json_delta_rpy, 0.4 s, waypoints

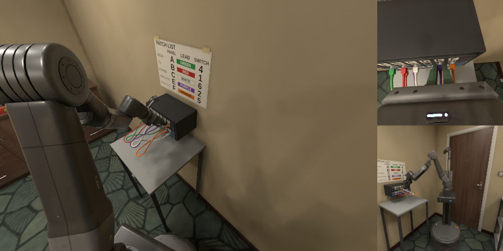R 228 -572 202, -23 -56 -80, -93 37 0, 12. Base. Head -67 42. Camera -137 -77 718, 28 -69 -67, -92 -38 0

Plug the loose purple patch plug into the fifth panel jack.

{"arm": {"position": {"x": 1.3, "y": 3.6, "z": -1.1}, "rotation": {"roll": -0.4, "pitch": 0.1, "yaw": 0.0}, "grip": 0.05}, "base": {"forward": -0.2, "left": -0.7, "turn_left": -0.1}}
